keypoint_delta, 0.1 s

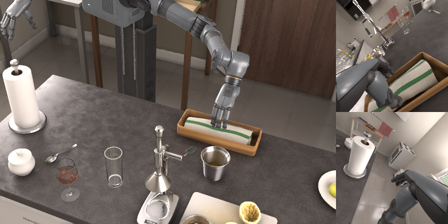R -568 894 1585, 0 100 0, -69 0 -72, 96, tips 17 -13 122, 29 106 123, 6 107 125, -18 107 121. L 228 1059 1264, 0 100 0, 39 0 92, 63, tips 17 -7 123, 27 -87 124, 6 -87 125, -16 -87 121. Camera 1149, 2 63 77, 100 -3 0

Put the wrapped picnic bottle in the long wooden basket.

R500500500 L485459506507501503493501499t500501500i500500500m500499501r500500500
